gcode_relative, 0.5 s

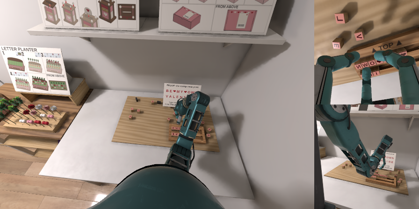R 526 -100 96, -6 3 -100, -77 -64 3, 32, tips 0 -24 152, 22 13 153, -20 12 152. Base. Camera 107 8 725, 64 6 -76, 9 -100 0

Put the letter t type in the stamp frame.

G91 G1 X42.6 Y122.9 Z5.1 A-1.5 B-0.5 C6.4 S32.0
